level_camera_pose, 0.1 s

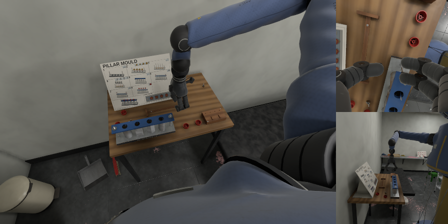R 48 626 516, -1 100 0, 42 1 -91, 28, tips 0 -26 159, 15 25 160, -15 24 160. Head -22 53. Camera 783, 0 81 59, 100 0 0
R512657379499600500542501409028t500500500i500500500m500500500 E500500

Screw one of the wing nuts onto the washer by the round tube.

R520660390499600501554501416028
